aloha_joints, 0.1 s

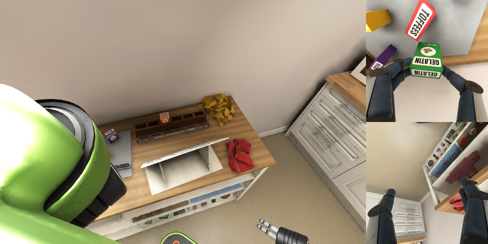R joints -3 -25 118 -32 -80 -77, 368 -239 123, 32 17 -93, -1 98 17, 126, tips 0 -75 146, 12 74 147, -12 74 147. L joints 76 25 64 -18 -50 -122, 245 837 142, 31 15 -94, -49 87 -3, 52, tips 0 34 145, 12 -35 146, -12 -35 147. Torso joints 837. Base. Head 32 52. Camera 95 43 975, 52 33 -79, 53 -85 0
[1.328, 0.440, 1.121, -0.309, -0.873, -2.137, 0.41, 0.000, 0.034, 0.145, 0.012, -0.035, 0.146, -0.012, -0.035, 0.147, -0.053, -0.444, 2.065, -0.552, -1.390, -1.344, 1.00, 0.000, -0.075, 0.146, 0.012, 0.074, 0.147, -0.012, 0.074, 0.147, 0.837, 0.000, 0.000, 0.000, 0.559, 0.908]

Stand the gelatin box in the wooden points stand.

[1.249, 0.392, 1.316, -0.353, -1.058, -2.062, 0.29, 0.000, 0.019, 0.142, 0.012, -0.023, 0.144, -0.012, -0.022, 0.144, -0.053, -0.444, 2.065, -0.551, -1.390, -1.345, 1.00, 0.000, -0.075, 0.146, 0.012, 0.074, 0.147, -0.012, 0.074, 0.147, 0.837, 0.000, 0.000, 0.000, 0.558, 0.908]
